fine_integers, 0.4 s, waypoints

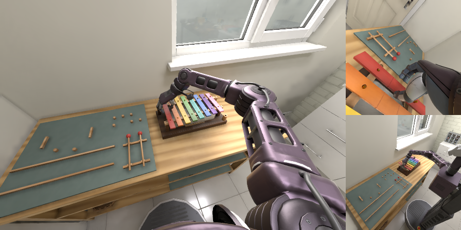R 557 -82 123, 9 2 -100, -4 100 2, 31, tips 12 17 105, 21 60 105, 6 61 105, -8 36 47, -18 36 42. Base. Head -13 47. Camera 129 -20 549, 66 -15 -74, -22 -97 0
55717,-8164,12298,-624,30509,314,3083,1218,1701,10477,2058,6027,10517,590,6060,10532,-819,3622,4668,-1840,3564,4229,0,0,0,-2258,8242

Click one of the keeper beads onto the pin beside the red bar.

54940,-1830,14074,1884,30644,275,3210,1230,1671,10478,2058,6127,10517,573,6122,10530,-819,3421,5167,-1743,3344,4844,-2,12,1,-2246,8242
